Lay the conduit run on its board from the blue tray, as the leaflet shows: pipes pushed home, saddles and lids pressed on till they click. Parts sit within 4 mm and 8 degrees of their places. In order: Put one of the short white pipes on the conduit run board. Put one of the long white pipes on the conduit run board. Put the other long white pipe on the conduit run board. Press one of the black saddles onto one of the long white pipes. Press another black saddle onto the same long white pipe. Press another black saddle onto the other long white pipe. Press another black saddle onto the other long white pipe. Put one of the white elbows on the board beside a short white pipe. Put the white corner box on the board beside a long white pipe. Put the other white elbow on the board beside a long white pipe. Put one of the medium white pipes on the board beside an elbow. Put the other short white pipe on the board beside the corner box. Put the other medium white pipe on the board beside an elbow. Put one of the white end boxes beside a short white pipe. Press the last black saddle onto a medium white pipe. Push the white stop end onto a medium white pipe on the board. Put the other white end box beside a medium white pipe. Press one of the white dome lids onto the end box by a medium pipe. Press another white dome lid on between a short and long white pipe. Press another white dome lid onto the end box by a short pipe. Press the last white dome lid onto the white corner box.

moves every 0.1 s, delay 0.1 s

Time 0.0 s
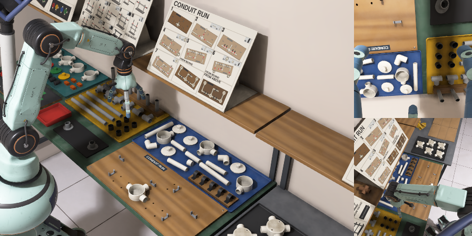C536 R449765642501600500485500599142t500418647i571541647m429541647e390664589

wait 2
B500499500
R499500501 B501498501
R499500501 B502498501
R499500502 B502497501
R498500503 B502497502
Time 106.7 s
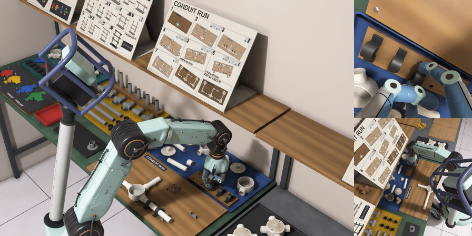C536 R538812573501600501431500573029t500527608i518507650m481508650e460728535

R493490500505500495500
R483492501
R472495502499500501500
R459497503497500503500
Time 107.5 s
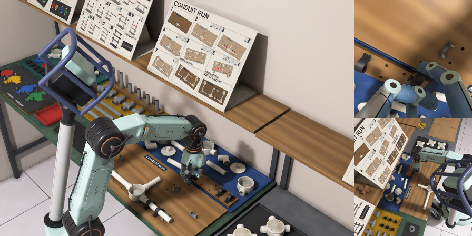C536 R514806574503600502431501573029t500527608i519507650m481507650e441719527

R444496503
R445497503
R444497503500500502500
R445497503
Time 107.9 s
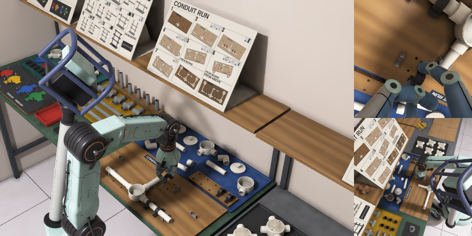C536 R489805575503600501431501573029t500527608i519507650m481507650e428716515

R445497504499500502500
R446499504
R448502503
R455506502
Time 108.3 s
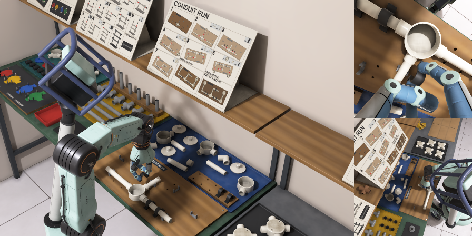C536 R465804577502600500431501573029t500527608i519507650m481507650e425717502

R465510502
R480512502
R490512502
R496508501
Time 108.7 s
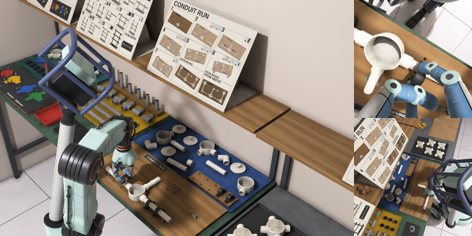C536 R450808577502600500431501573029t500527608i519507650m481507650e429719496

R499503500500500501500
hold
hold
R500500501
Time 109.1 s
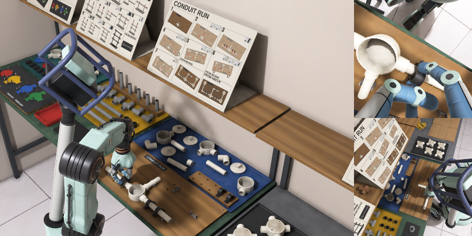C536 R449810577501600500431500573029t500527608i519507650m481507650e429719497

R500501502500499501500
R500502503
R500503503
R500504502
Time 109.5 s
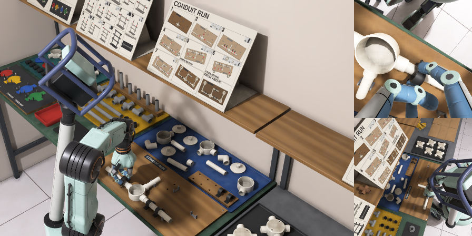C536 R449810578499600500431500572029t500527608i519507650m481507650e430719498

R500505500
R500505500
R500504500
R500504500
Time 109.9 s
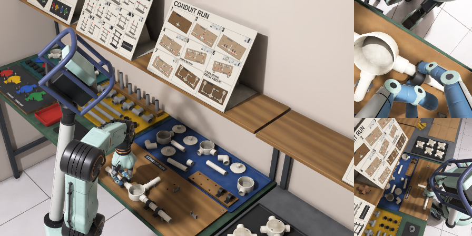C536 R449812579500600500431500572029t500527608i519507650m481507650e430718499

R500504500
R500503500
R500502500
hold
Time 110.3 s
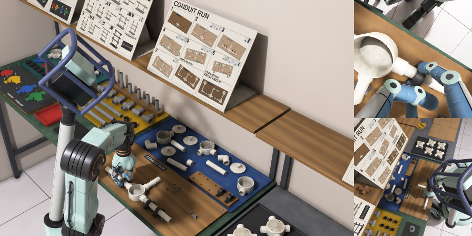C536 R449814579500600500431500572029t500527608i518507650m481507650e430718500

hold
hold
hold
R500502500
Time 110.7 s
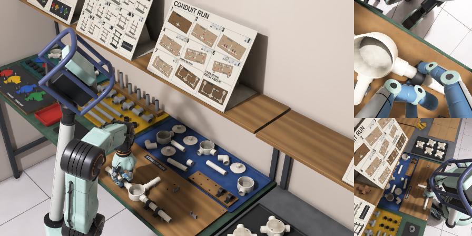C536 R449814579500600500431500572029t500527608i518507650m481507650e430718500

R500504500
R500506500
R500506500
R500507499
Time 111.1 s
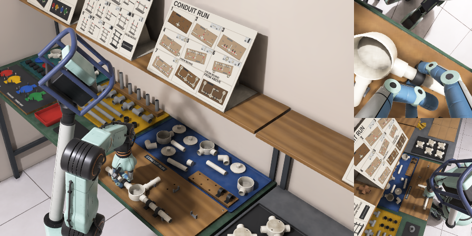C536 R449815579500600500431499572029t500527608i519507650m481507650e430718500

R500509499499500500500
R500511499
R500512499
R500500499499500500500
hold
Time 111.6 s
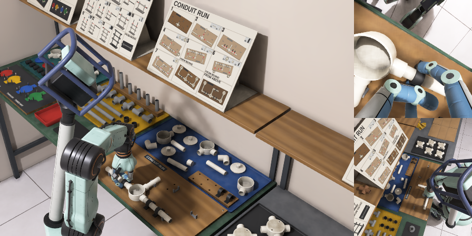C536 R449816579499600501431499572028t500527608i519506649m481506649e430718501

hold
hold
hold
hold
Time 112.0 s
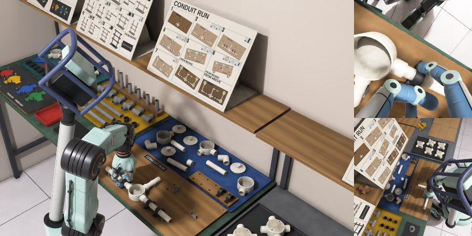C536 R449816579499600500431499572028t500527608i519506649m481506649e430718501

R500501499i510505501m491505501
Ri511506500m489506500
Ri510506499m490506499
Ri511506499m489507499
Ri507504500m490506500
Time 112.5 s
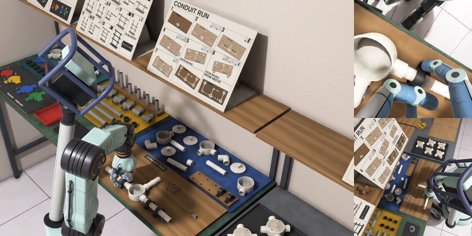C536 R449816579499600500431499572037t500527608i525510649m476509649e430718501

Ri499499501m493504502
Ri495499500m502501501
Ri494500499m507499499
Ri497502498m508499498
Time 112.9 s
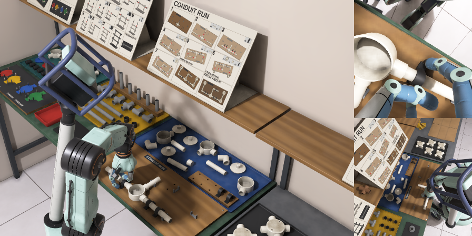C536 R449816579499600500431499572048t500527608i530513649m466516650e430718501

Rm505500498
Ri500501499
Ri500501499m501500499
R500498500
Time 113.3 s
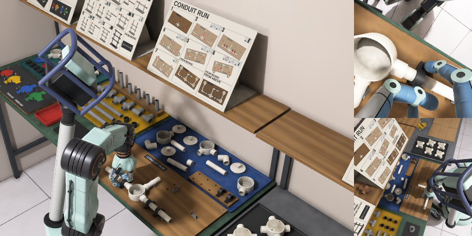C536 R449816579499600500431499572042t500527608i526514647m474515647e430718501

R501492500
R503485499
R510485498
R519489497
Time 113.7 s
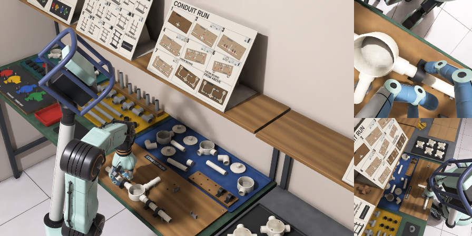C536 R450812578499600500431499572042t500527608i526515647m474515647e430718499

R531491497500500499500
R541493495501500498500
R547495494
R550497493501500498500
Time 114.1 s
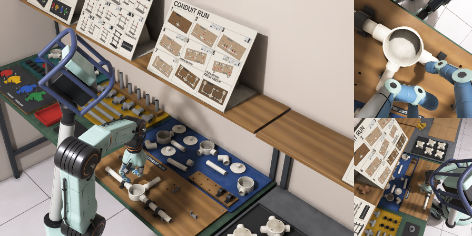C536 R462808577500600501431499572042t500527608i526515647m474515647e425717502

R552499493
R552500493501500498500
R551500494501500497500
R552500494
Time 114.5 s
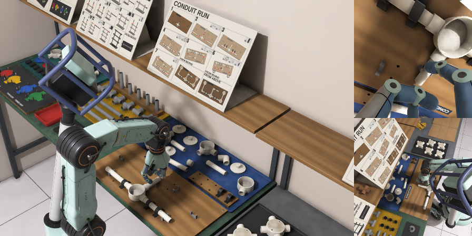C536 R482807574501600502431499572042t500527608i526515647m474515647e426716513

R552501493501500497500
R551501494
R550500493501501497500
R552501494
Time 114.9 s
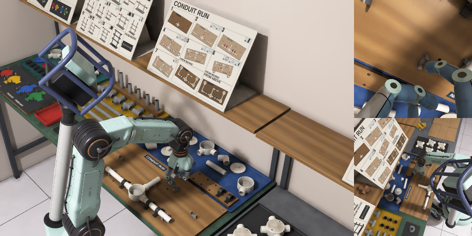C536 R507807571503600504431499572042t500527608i526515647m474515647e435718523

R551501494501500498500
R551500494501500498500
R549500493501500497500
R545501494
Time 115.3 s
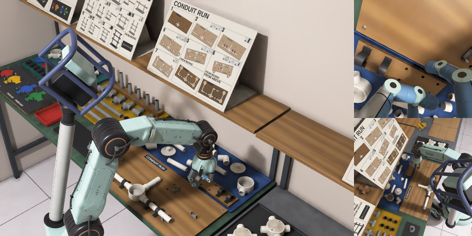C536 R530807568505600506431499572042t500527608i526515647m474515647e449722530

R535501496
R523501498500500498500
R511500499
hold
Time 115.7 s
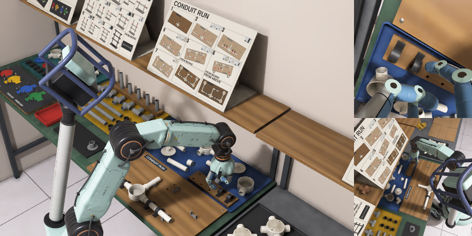C536 R545808566507600506431500572042t500527608i526515647m474515647e460727533

hold
hold
R499507498497500504500
R499515495494500507500
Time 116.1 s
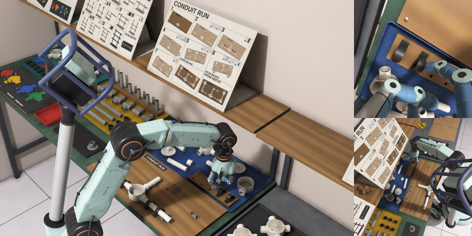C536 R546808566507600506431501572042t500527608i526515647m474515647e460728533

R501519497495500506500
R500518499
R499511500
hold
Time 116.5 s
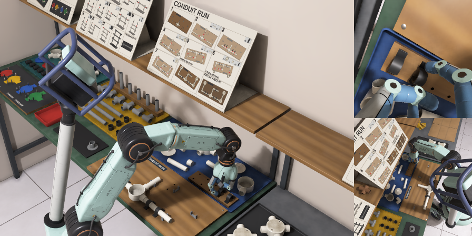C536 R545815564501600500431500572042t500527608i526515647m474515647e465731535

R500500500
hold
Ri491495500m509495500
Ri492495502m509495502
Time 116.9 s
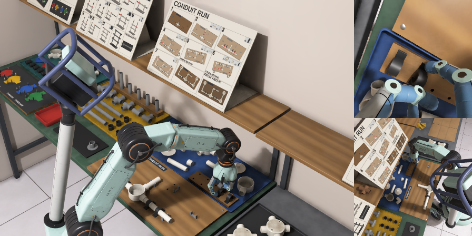C536 R545816564501600500431500572042t500527608i526515647m474515647e465731535

Ri491495501m509495501
Ri489494499m510494500
Ri488493498m512494499
Ri487494497m514494497
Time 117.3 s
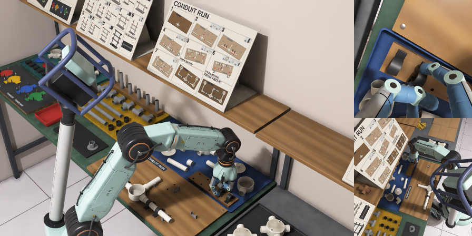C536 R545815564501600500431500572031t500527608i519510649m480510650e465731535

Ri485494495
hold
Ri485496495m514497496
hold
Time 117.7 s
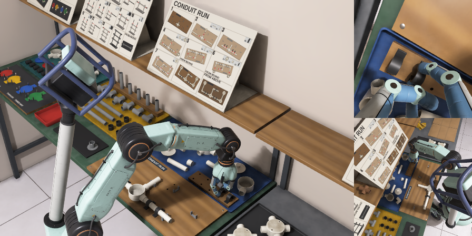C536 R545815565501600501431500572029t500527608i518508650m480508651e465731535

hold
R501498499
R501493499
R500489499
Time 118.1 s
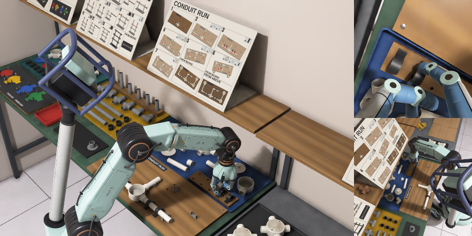C536 R545814564501600500431500572029t500527608i518507650m480508651e465731535

R500487500
R500489500503500497500
R497492500506500494500
R487493501
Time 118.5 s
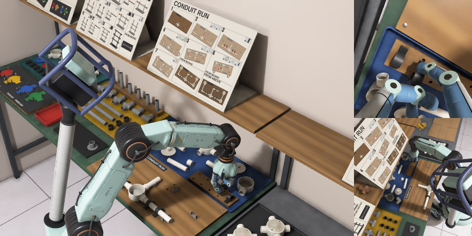C536 R545810564504600503431500572029t500527608i517506650m480509651e463730534

R476494505
R465496508498500501500
R455496510496500504500
R450497511496500505500
